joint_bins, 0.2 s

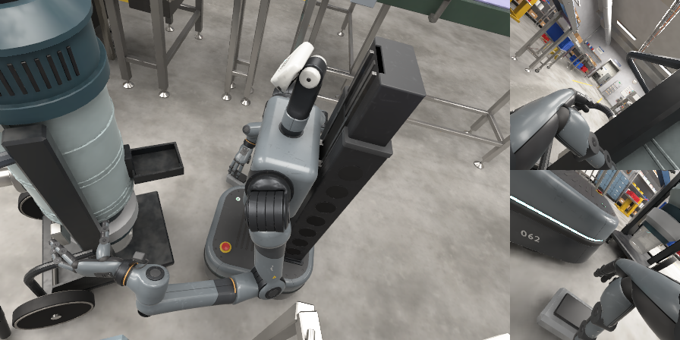R joints -39 34 -1 96 81 -56 -102, 169 -366 154, 0 1 -100, 38 92 1, 96, tips 17 -13 122, 29 106 123, 6 107 125, -18 107 121. L joints -19 12 28 118 -94 36 -152, 502 343 649, 70 -72 0, -72 -70 -1, 96, tips 17 13 122, 29 -106 123, 6 -107 125, -18 -107 121. Torso joints 239. Camera 137 597 1416, -2 -61 -79, -97 -18 17

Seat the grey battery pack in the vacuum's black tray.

126 129 129 131 128 128 130 255 128 128 128 128 128 128 128 128 128 128 128 128 128 130 129 129 126 128 132 255 128 128 128 128 128 128 128 128 128 128 128 128 118
